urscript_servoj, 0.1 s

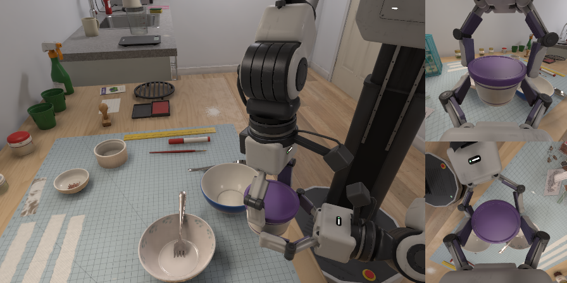R joints 105 -11 52 12 -52 -86, 704 -106 175, 0 12 -99, 100 0 0, 91. L joints 69 -13 21 106 -68 44, 706 -110 145, 26 -97 0, -97 -26 0, 96. Torso joints 785. Camera 1016 3 514, -66 -49 -57, -59 81 -1
servoj([1.8255, -0.1968, 0.8991, 0.2138, -0.9051, -1.5097]) # right
rq_move(13) # right
servoj([1.1992, -0.2205, 0.3675, 1.8426, -1.1789, 0.7624]) # left
rq_move(0) # left
set_torso([0.785])

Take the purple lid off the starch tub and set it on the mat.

rq_move(43) # right
servoj([1.2014, -0.2204, 0.3722, 1.8434, -1.1800, 0.7610]) # left
rq_move(21) # left
